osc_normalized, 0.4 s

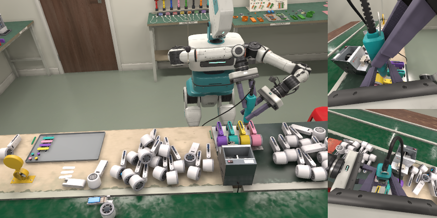R 558 88 994, 58 16 -80, 24 -97 -2, 45. L 557 78 927, 21 -81 -54, -97 -26 0, 38. Base. Camera 1540 -282 1752, -79 -3 -61, 0 100 -6

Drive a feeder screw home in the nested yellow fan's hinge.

[-0.004, 0.000, -0.030, 0.000, 0.000, 0.000, 0.46, -0.006, -0.002, -0.029, 0.000, 0.000, 0.000, 0.56, 0.000, 0.000, 0.000]
